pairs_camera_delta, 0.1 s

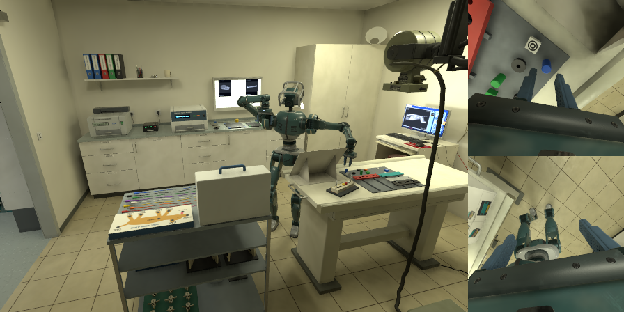R 269 -293 2134, 1 94 34, -89 -14 43, 110. L 976 74 2105, 2 94 34, -59 -26 76, 33. Base. Camera 876, -1 -94 -34

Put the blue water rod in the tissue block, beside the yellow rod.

R: position x=+0 y=+0 z=+0 | L: position x=+0 y=+5 z=+2 rotation rx=+0.1 ry=+0.0 rz=+0.1 | base forward=+0 left=+0 turn_left=+0.0
